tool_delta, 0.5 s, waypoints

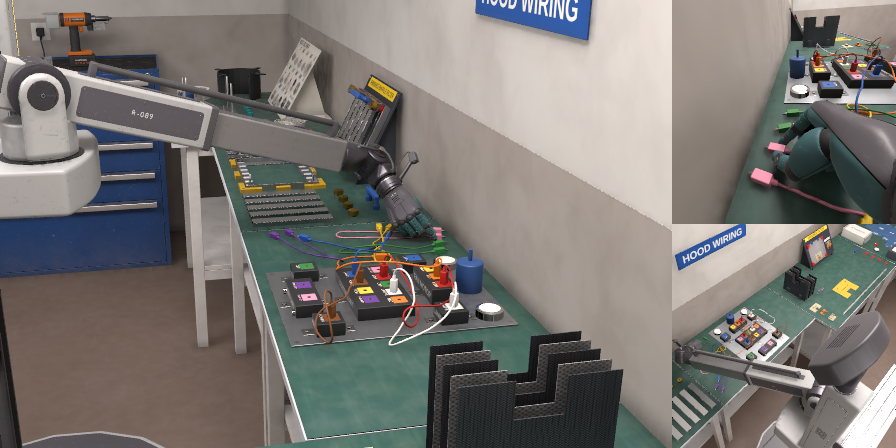R 225 665 1857, 64 76 -1, -2 0 -100, 0, tips 16 38 121, 16 62 122, 7 32 74, -8 29 67, -17 31 58. Base. Camera 678, 0 33 95, 100 0 0

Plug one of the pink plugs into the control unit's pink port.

R524510464504495496500t500504498i500495499m500500500r500500499l500500500 B500500500
